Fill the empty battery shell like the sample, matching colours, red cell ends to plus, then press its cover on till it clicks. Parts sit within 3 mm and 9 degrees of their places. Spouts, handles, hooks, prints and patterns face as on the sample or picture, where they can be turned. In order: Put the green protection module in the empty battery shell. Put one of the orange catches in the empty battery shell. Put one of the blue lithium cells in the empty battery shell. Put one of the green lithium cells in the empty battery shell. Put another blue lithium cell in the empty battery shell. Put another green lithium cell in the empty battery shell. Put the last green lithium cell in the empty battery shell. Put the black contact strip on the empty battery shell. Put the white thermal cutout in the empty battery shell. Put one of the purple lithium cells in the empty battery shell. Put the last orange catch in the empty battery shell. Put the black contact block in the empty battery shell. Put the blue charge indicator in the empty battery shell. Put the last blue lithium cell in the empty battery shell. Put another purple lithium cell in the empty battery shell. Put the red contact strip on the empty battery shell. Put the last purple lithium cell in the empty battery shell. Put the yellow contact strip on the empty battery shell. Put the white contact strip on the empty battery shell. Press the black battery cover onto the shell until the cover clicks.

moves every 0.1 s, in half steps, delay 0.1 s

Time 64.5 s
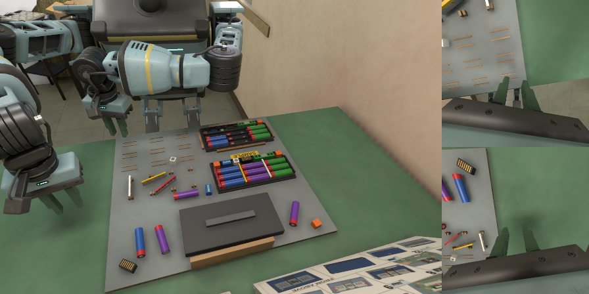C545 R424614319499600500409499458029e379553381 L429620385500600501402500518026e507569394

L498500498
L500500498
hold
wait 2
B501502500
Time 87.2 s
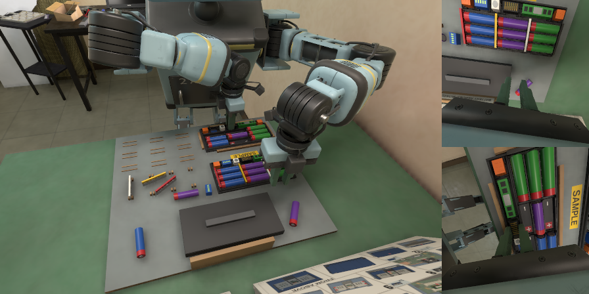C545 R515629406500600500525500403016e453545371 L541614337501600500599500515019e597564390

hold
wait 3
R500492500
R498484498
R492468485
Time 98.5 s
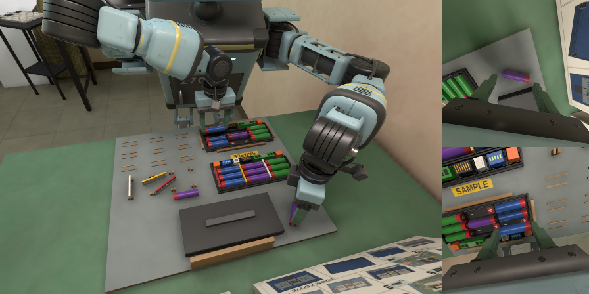C545 R502623396500600499403499475065e437535372 L552624326500600499467499406075e597573389

R500500500502500498500 L500500500
hold
R500500500500500500500
hold
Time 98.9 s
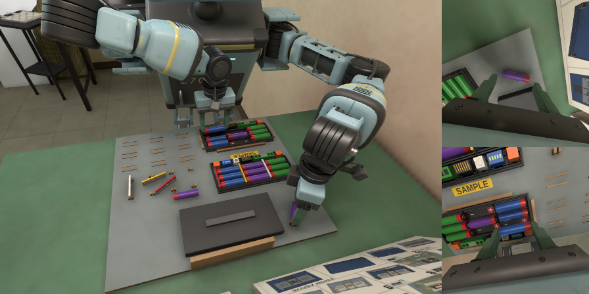C545 R502623396500600500403500475065e436535372 L552624326500600499467499406075e597573389

hold
R500510500 L500506498
R500518502 L501512496502500498500
R500522502 L500518498
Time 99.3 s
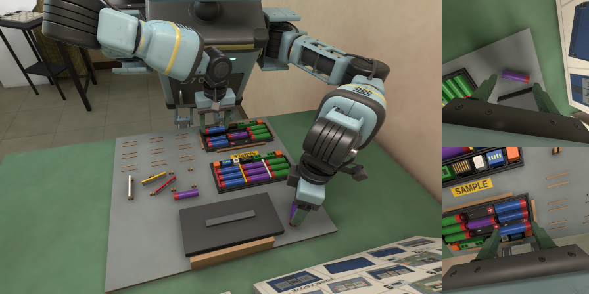C545 R502624396500600499403500475065e437535372 L552625326500600499467499406075e597573389

R500520500 L500518500
R500516500 L502518500
R500512500 L502514500
R500508500 L500510500
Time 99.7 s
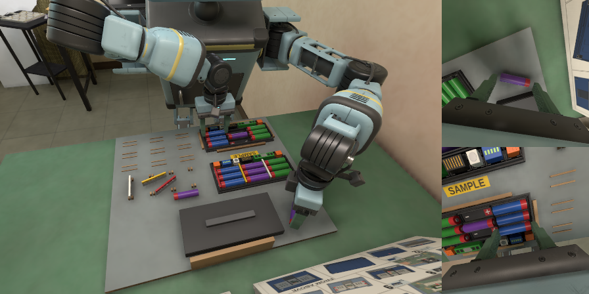C545 R502628396500600499403500475065e438537371 L553628326501600500467500406075e596575389

R500504500 L498506500
hold
hold
hold
R500502500500502500505 L500500500500500500488
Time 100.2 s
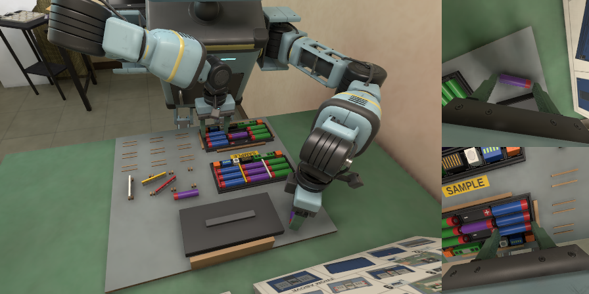C545 R502629396500600499403500475065e439538371 L553629326501600500467500406075e596576389

hold
R500500500
hold
hold
hold
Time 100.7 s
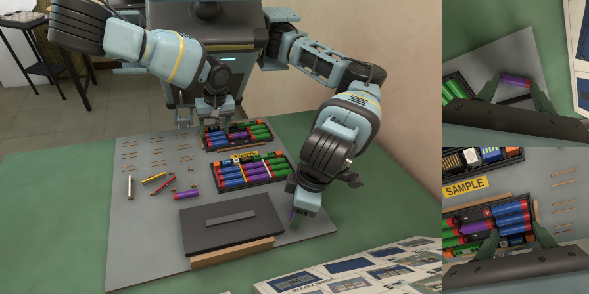C545 R502629396500600499403500476070e439538371 L553629326501600500467500406064e596576389

R500494500 L500494500
R498484498500498500500 L500484500
R490468486500494500500 L497466504500502500500
R480458471500490500509 L494454513500506500500
R464464446500482500500 L482456538500516500500
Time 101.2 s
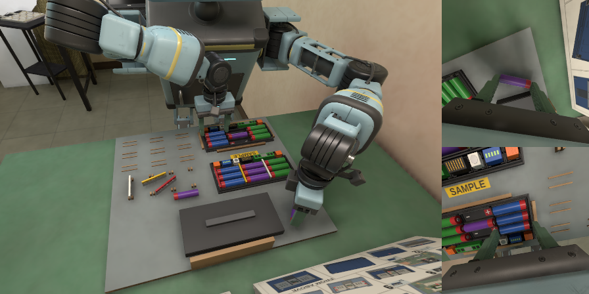C545 R501625395500600499403500474070e436537371 L552626326501600500467500406064e596574389

R451476424500474500500 L470470562500528500500e528482518
R440488406500468500500 L458486589500538500500e535488524
R435496397500466502500 L449496609500546500500e531496521
R433500395500466502500 L443500621502552500500e524504516
